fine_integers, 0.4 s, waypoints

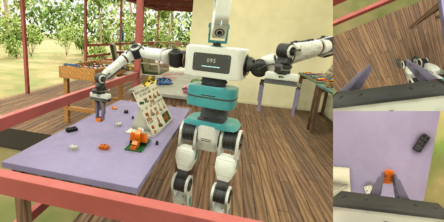R 208 -670 66, 0 -1 -100, 8 -100 1, 30. L 329 362 326, 0 0 -100, 0 -100 0, 128. Base. Camera 1623 412 618, -88 -39 -26, -42 91 7
20832,-66963,6608,31334,1193,-73,3046,32926,36208,32587,-31408,-2,0,12800,0,0,0

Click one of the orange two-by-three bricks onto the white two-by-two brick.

26666,-54279,10039,31374,1988,13,26,32918,36205,32588,-31416,-1,-2,12800,-1,3,2
